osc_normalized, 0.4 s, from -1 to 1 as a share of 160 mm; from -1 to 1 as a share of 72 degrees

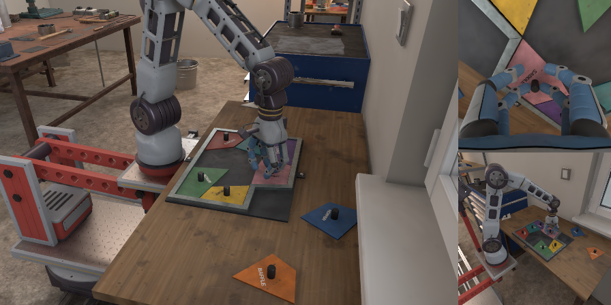R 720 -184 832, -1 0 -100, -75 66 0, 31, tips 18 -23 147, 18 23 147, -18 16 145, -18 -15 145. Base. Camera 838 -994 1352, -23 83 -50, 97 26 0

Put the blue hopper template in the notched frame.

[0.008, -0.004, 0.102, 0.007, 0.002, -0.007, 0.35, 0.000, -0.033, 0.000, 0.000, 0.031, 0.000, 0.000, 0.068, 0.008, 0.000, -0.067, 0.008, 0.000, 0.000, 0.000]
